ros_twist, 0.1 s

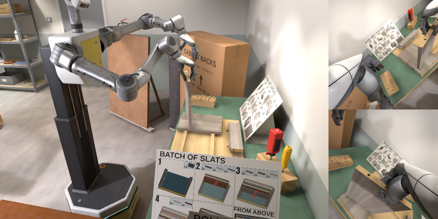R 686 10 1053, 0 0 -100, 96 27 0, 9, tips 17 42 133, 24 68 136, 6 67 135, -12 67 131. L 646 290 1110, -17 -1 -99, -97 17 16, 104, tips 9 10 133, 25 -111 135, 7 -113 135, -11 -113 131. Base. Camera 843 -1266 1509, -20 87 -45, 98 21 -3

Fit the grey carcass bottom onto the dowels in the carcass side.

right_twist: {linear: {x: 0.015, y: -0.003, z: -0.009}, angular: {x: 0.00, y: 0.00, z: 0.00}}
right_gripper: {position: 0.000}
right_thumb: {thumb_x: 0.000, thumb_y: -0.010, thumb_z: 0.000}
right_index: {index_x: 0.000, index_y: 0.000, index_z: 0.000}
right_middle: {middle_x: 0.000, middle_y: 0.000, middle_z: 0.000}
right_ring: {ring_x: 0.000, ring_y: 0.000, ring_z: 0.000}
left_twist: {linear: {x: 0.016, y: -0.003, z: -0.008}, angular: {x: 0.00, y: 0.00, z: 0.00}}
left_gripper: {position: 0.104}
left_thumb: {thumb_x: 0.000, thumb_y: 0.000, thumb_z: 0.000}
left_index: {index_x: 0.000, index_y: 0.000, index_z: 0.000}
left_middle: {middle_x: 0.000, middle_y: 0.000, middle_z: 0.000}
left_ring: {ring_x: 0.000, ring_y: 0.000, ring_z: 0.000}
cmd_vel: {linear: {x: 0.005, y: 0.001}, angular: {z: 0.00}}
